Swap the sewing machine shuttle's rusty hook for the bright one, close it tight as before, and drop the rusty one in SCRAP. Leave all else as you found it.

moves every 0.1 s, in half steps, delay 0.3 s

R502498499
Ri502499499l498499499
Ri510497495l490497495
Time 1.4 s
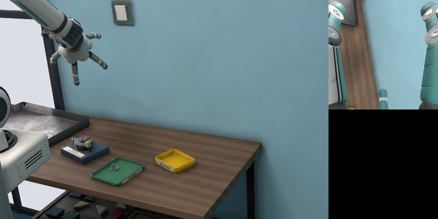C523 R419623674494552585599490513158t500410647i585472647m553573647r447573647l415472647e379526555

Ri519494489l481494489
Ri518494489l482494489
Ri516495489l484495489
Ri512496491l488496491
hold
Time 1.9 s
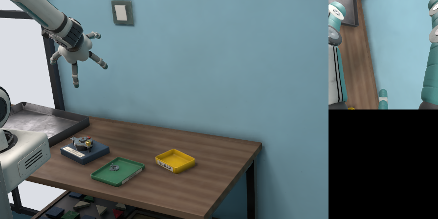C523 R419623674494552585599490513158t500410647i598468640m553573647r447573647l402468640e379526555

hold
R500500497
R496502501498500504500t500504500m498497500r502497500
R488504505496500511500t500507500m496494500r504494500
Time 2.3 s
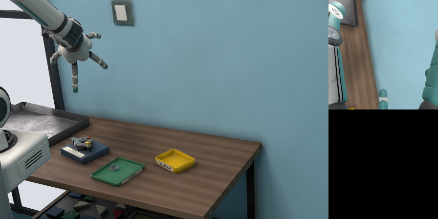C523 R419623674494552585599490513158t500410647i613463629m553573647r447573647l387463629e379526555

R482508507491500518500t500510500m494492500r506492500
R476514509488500523500t500510500m494492500r506492500
R471520511485500528500t500509500m494492500r506492500
R466524512480502532500t500507500m494491500r506491500
R463530512472504536500t500505500m494491500r506491500
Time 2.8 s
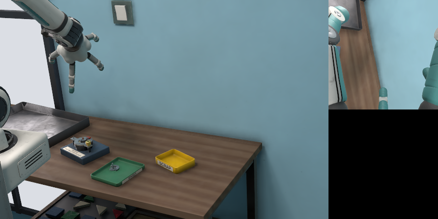C523 R417625675490555583599497513150t500417647i613463629m549567647r451567647l387463629e380526557

R462532511467506535500t500505500m494491500r506491500
R465536505463510533500t500506500m493491500r507491500
R469538500461514532500t500507500m493491500r507491500
R476540496458518527500t500508500m493491500r507491500
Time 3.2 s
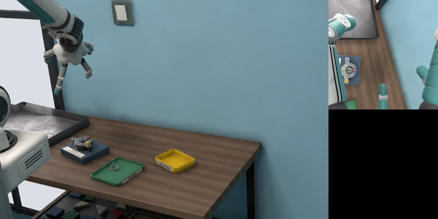C523 R409630678478563574597522510126t500427647i613463629m541556647r459556647l387463629e383527563

R479540494457520523500t500508500m493491500r507491500
R486540493457522517500t500508500m493491500r507491500
R491540492456526513500t500508499m493491497r507491497
R498538491457528507500t500508500m493490493r507490493
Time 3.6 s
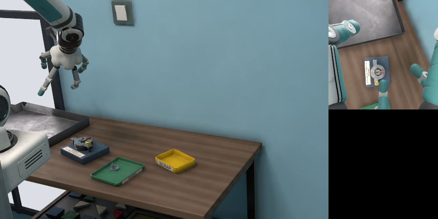C523 R402639678468576556589544491103t500435647i613463629m533546647r467546647l387463629e386529571

R502536490459530503500t500509500m493490490r507490490
R509534492460534499500t500510500m494491488r506491488
R515532493462536492500t500511496m494492492r506492492
R519530495466536487500t500512492m494492496r506492496
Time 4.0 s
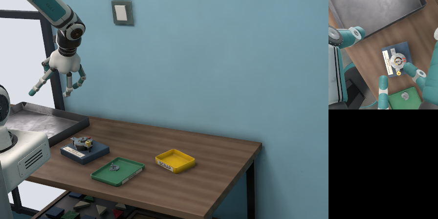C523 R399649677468588535580545461077t500445646i613463629m525535644r475535644l387463629e388532580

R522528498469538484500t500511489m498497499r502497499
R526524500473536483500t500510490m498497500r502497500
R524518501480534483500t500510493m498498499r502498499
R523512502486528483500t500509497m498498500r502498500
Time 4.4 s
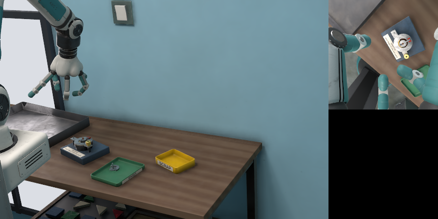C523 R402656675479597516568526431051t500459643i613463629m517524633r483524633l387463629e389535588

R518510503490522485500t500499502m498497498r502497498
R514506501494516489500t500504498i497501502m495492495r505492495l503501502
R510504500496510493500t500497499i500500499m500499500r500499500l500500499
R504500499499506496500t500501499i501500499r499502502l499500499
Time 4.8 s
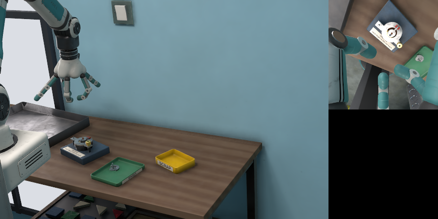C523 R408661676494600503550506414037t500472633i613463629m515521633r485521633l387463629e389538594

Rt500501500r498503502
R500498497500500500500t500504500m501502501r499502501
hold
hold
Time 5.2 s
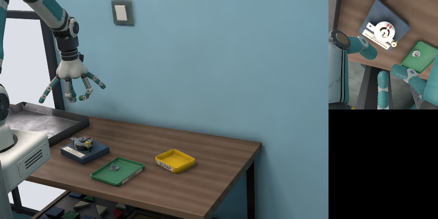C523 R410663676500600500543500410032t500472632i612464630m513518631r487518631l388464630e389539597

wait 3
R501496494
hold
R502496496
hold
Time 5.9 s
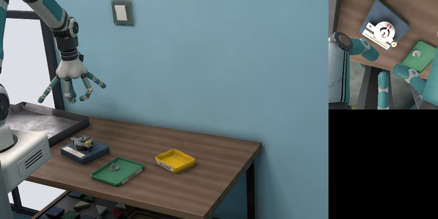C523 R410663676500600500543500410032t500475632i613463629m514519632r486519632l387463629e389539597

hold
R502520496
R503546495
R503576495
R504594492
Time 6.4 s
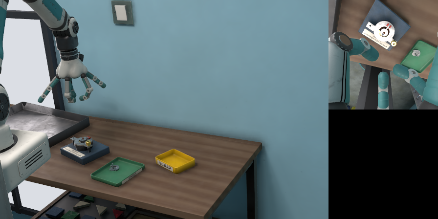C523 R410662676500600500543500410032t500476632i613463629m514519632r486520632l387463629e389539596

R504602492500498500500
R502594493
R501570494
R502544496
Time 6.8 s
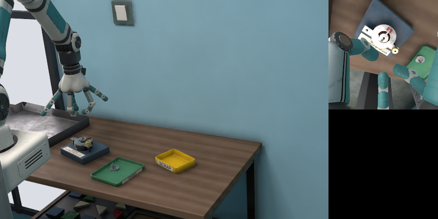C523 R411677675500600500543500410032t500476632i613463629m514519632r486520632l387463629e391544604

R502520496
hold
hold
R502498499
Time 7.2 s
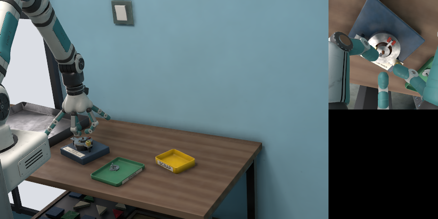C523 R411694674500600499543499410032t500476632i613463629m514519632r486520632l387463629e393552612

hold
hold
R500514500
R501530502501498502500
R501532502
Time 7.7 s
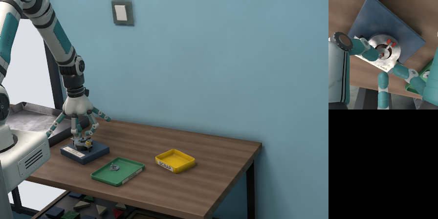C523 R411694674500600500544500410032t500476632i613463629m514519632r486520632l387463629e394552613

R502526499
hold
hold
R500500497
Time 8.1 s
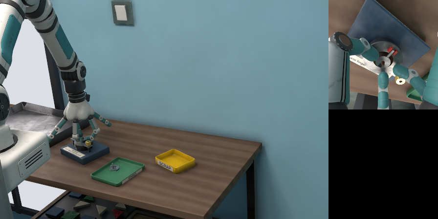C523 R411700675500600500544500410032t500476632i613463629m514519632r486520632l387463629e394556615

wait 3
Rt500503500m498498500r502497500
Rt500507500m496495500r504495500
Rt500510500m495492500r504495500
Rt500504500m498496500
Rt500499500m501500500r502496500
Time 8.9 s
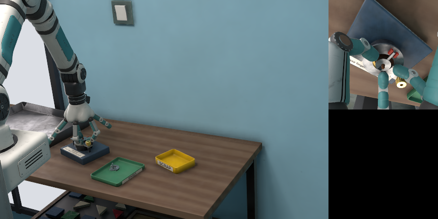C523 R411701675500600500544500410031t500476632i613463629m514519632r486519632l387463629e395557616

Rt500501499m499498499r500499499
Rt500506496i496501504m497496497r502497497l504501504
Rt500510494i494502505m495493495r503495495l506502505
Ri494502505m495493495r504494495l506502505
Ri494502505r504494496l506502505
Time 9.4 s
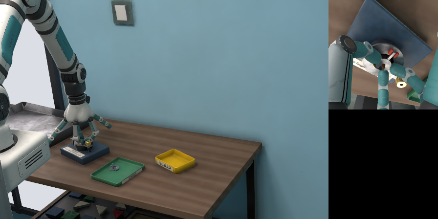C523 R411701675500600500544500410020t500481632i613463629m511515632r490514632l387463629e395557616

Ri494502505l506502505
Ri494502505l506502505
Ri494502504l506502504
R503494497i494502504l506502504
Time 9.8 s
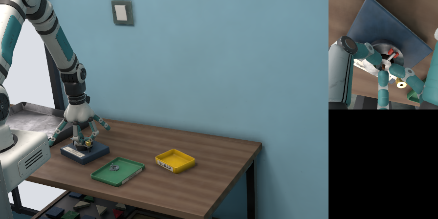C523 R411701675500600500544500410019t500483632i607465634m510514632r490514631l393465634e395557616

R503484497
R502474499t500509494i495502503l505502503
R500466497
R512466495500496500500
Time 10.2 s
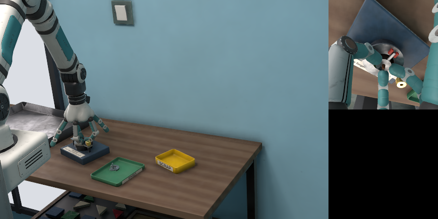C523 R411701675500600500544500410018t500483632i599468640m510514632r490514632l401468640e395557616

R532472494500488500500i497501502l503501502
R555492494500480500500
R573518491500474500500
R568540491500476500500
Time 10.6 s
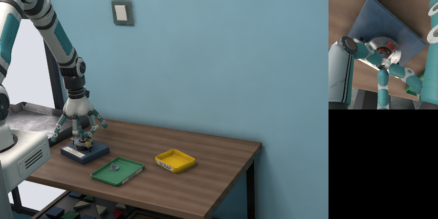C523 R412695675500600500545500411018t500483632i595470643m510514632r490514632l405469643e394553613

R542546494500486500500
R515542496500494500500i501500499m496492494l499500499
R503532497502498499500
R500520497
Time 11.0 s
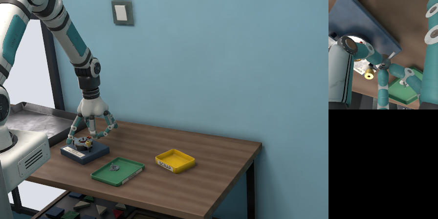C523 R425698674499600500560500420018t500483632i593470644m510514632r490514632l407470644e401556614

Rt500509493i498500501r505495495l502500501
hold
hold
Rt500505497i499500500m498496498r502497498l501500501
